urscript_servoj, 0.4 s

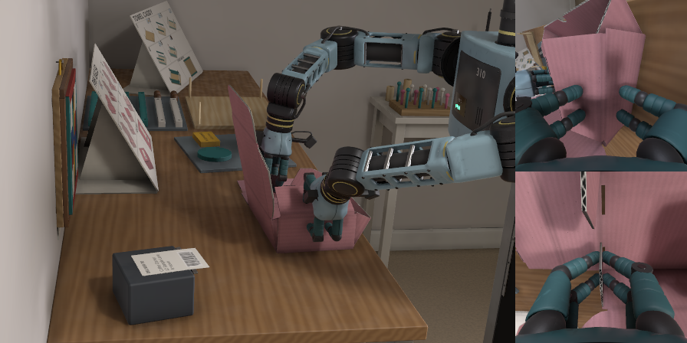R joints 88 35 -98 95 -99 78 147, 514 -129 50, 12 -1 -99, -7 100 -2, 0, tips 19 -6 130, 19 7 130, -19 8 130, -19 -5 130. L joints 95 58 -115 107 -48 38 114, 456 97 73, 5 -73 -68, -5 68 -73, 42, tips 19 29 113, 19 -29 113, -19 -29 113, -19 28 113. Torso joints 665. Base. Camera 814 1454 661, -16 -93 -34, -99 15 6
servoj([1.5286, 0.6189, -1.7103, 1.6534, -1.7333, 1.3539, 2.5608]) # right
rq_move(255) # right
set_thumb([0.019, -0.006, 0.130]) # right
set_index([0.019, 0.007, 0.130]) # right
set_middle([-0.019, 0.008, 0.130]) # right
set_ring([-0.019, -0.005, 0.130]) # right
servoj([1.6540, 1.0090, -2.0131, 1.8696, -0.8406, 0.6553, 1.9884]) # left
rq_move(160) # left
set_thumb([0.019, 0.029, 0.113]) # left
set_index([0.019, -0.029, 0.113]) # left
set_middle([-0.019, -0.029, 0.113]) # left
set_ring([-0.019, 0.028, 0.113]) # left
set_torso([0.665])
set_base([0.000, 0.000, 0.0000])

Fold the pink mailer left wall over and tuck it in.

servoj([1.5221, 0.5567, -1.6806, 1.5085, -1.6126, 1.4303, 2.4587]) # right
set_thumb([0.019, 0.012, 0.119]) # right
set_index([0.019, -0.021, 0.112]) # right
set_middle([-0.019, -0.022, 0.111]) # right
set_ring([-0.019, 0.022, 0.112]) # right
servoj([1.6740, 0.9998, -2.0394, 1.8670, -0.8228, 0.6462, 1.9775]) # left
rq_move(161) # left
set_thumb([0.019, 0.029, 0.112]) # left
set_middle([-0.019, -0.028, 0.113]) # left
set_ring([-0.019, 0.029, 0.113]) # left
